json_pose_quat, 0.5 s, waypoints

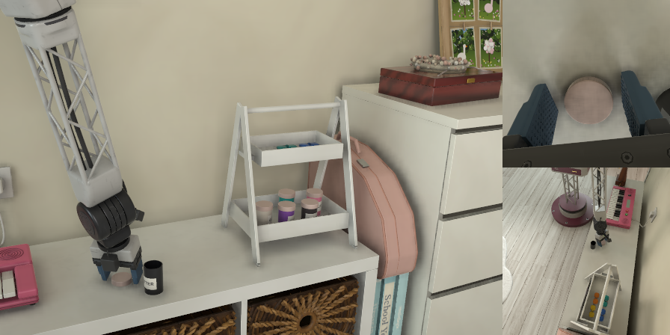R 642 474 20, 19 27 -94, 82 -57 0, 64. Camera 416 -648 656, 42 85 -32, 90 -43 3
{"arm": {"position": [0.642, 0.474, 0.020], "rotation": [0.080, -0.874, -0.456, -0.148], "gripper": 0.064}}

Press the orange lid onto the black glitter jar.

{"arm": {"rotation": [0.080, -0.874, -0.456, -0.149], "gripper": 0.034}}
